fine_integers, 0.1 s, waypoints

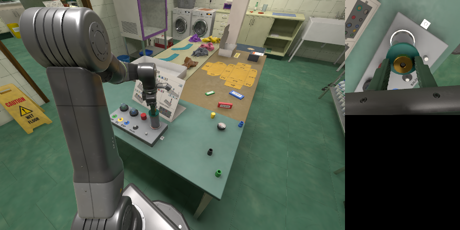R 309 -442 177, -1 0 -100, -69 73 0, 39. Base. Head -52 45. Camera -119 -66 696, 43 -56 -71, -79 -62 0
30859,-44205,17733,11559,-29145,-32,3905,0,0,0,-9082,7866

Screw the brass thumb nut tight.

30790,-44244,17693,18259,-25488,-26,3905,4,-12,-5,-9075,7862
